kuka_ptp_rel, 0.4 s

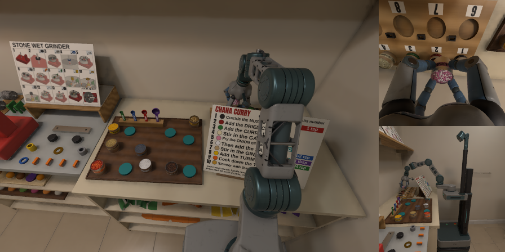R joints 11 -14 27 87 1 50 -49, 722 -4 988, 27 1 -96, 59 79 18, 46, tips 0 -32 156, 33 0 157, 0 33 157, -32 0 157. Torso joints 595. Base. Head 5 48. Camera 19 170 1566, 67 6 -74, 9 -100 0

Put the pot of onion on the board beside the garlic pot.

PTP_REL {A1 4.21, A2 5.04, A3 5.68, A4 -9.00, A5 -0.56, A6 3.47, A7 -1.96}
GRIP(31.5)
